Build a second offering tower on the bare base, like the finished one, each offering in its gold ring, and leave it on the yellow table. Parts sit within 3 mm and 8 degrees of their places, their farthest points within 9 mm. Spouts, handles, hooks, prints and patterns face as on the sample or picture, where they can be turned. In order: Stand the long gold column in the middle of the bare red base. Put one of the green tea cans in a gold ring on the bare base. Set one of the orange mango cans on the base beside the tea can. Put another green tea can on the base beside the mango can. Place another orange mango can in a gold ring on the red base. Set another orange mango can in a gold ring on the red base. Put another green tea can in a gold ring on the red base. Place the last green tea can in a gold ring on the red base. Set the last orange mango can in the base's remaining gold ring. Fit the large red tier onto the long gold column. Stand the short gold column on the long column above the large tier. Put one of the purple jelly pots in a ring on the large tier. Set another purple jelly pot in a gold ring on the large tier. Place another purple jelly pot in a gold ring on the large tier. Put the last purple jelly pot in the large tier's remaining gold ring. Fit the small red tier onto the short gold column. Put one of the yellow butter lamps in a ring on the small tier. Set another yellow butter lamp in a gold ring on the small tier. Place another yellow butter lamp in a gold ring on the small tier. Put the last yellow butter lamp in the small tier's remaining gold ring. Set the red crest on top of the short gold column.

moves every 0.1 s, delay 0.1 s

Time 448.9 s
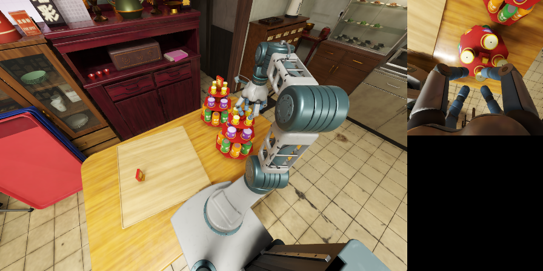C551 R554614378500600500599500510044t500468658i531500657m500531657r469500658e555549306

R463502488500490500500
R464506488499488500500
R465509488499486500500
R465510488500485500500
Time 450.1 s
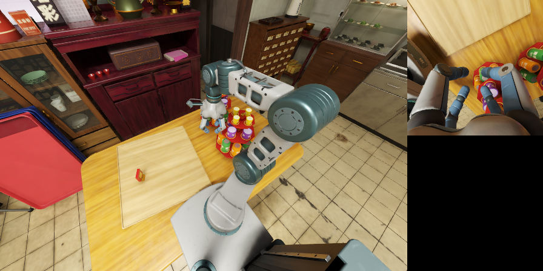C551 R509625362501600500570499572044t500468658i531500657m500531657r469500658e551549304

R465512488500480501500
R465511488500480500500
R465511488500481500500
R465512488500481500500
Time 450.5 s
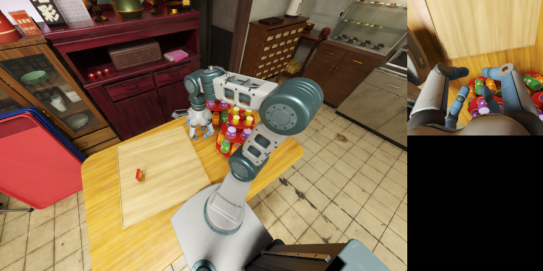C551 R494630357501600500546500589044t500468658i531500657m500531657r469500658e547549309

R465512488499481501500
R465512488499481501500
R465512488500481501500
R465512488500480501500
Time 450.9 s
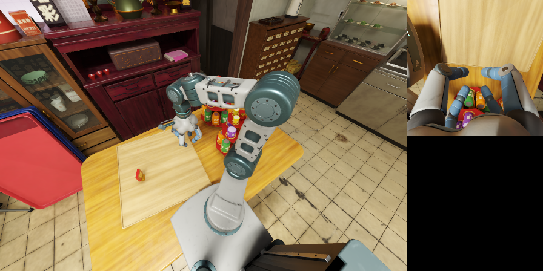C551 R479635352500600500520500598044t500468658i531500657m500531657r469500658e539549315

R466512488500480500500
R466512488500481500500
R465512488500481501500
R465513488500481501500
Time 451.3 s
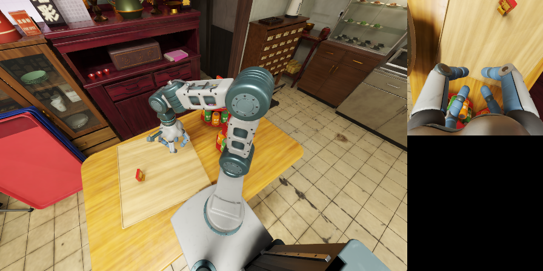C551 R465640346501600500491500600044t500468658i531500657m500531657r469500658e528549320

R466513489500481501500e471508509
R466513488500481500500
R467514488500480501500
R465515488500480501500
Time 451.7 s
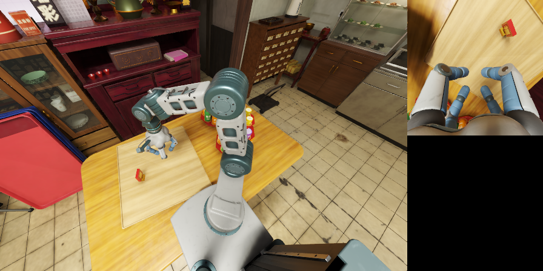C551 R450646341501600500464501593044t500468658i531500657m500531657r469500658e515552323

R465515489500481501500
R467515488500482501500
R467516488500483500500
R467517489500485500500
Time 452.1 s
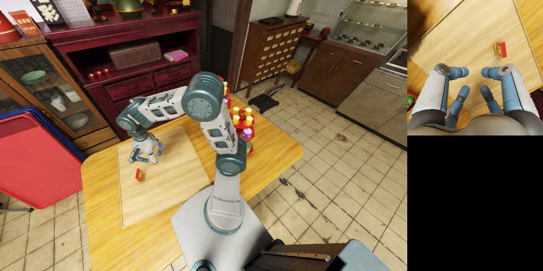C551 R434653336501600500437501578044t500468658i531500657m500531657r469500658e497556324

R467517489500487501500
R468518489500489501500
R469520489500491501500
R470522490500493501500
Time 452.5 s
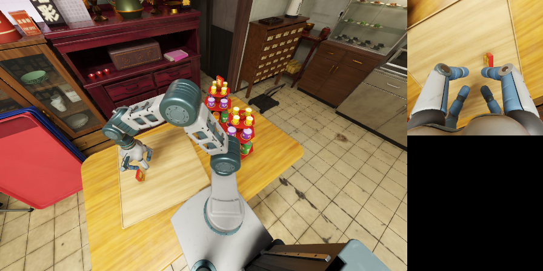C551 R422660331501600499426501567044t500468658i531500657m500531657r469500658e487559324

R474524491501495500500
R478525492
R485522495500499501500
R494516498
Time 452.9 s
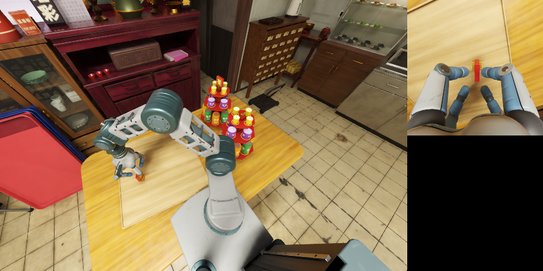C551 R412670328501600500422501562044t500468658i531500657m500531657r469500658e474566323

R499507500
R500502499
hold
hold
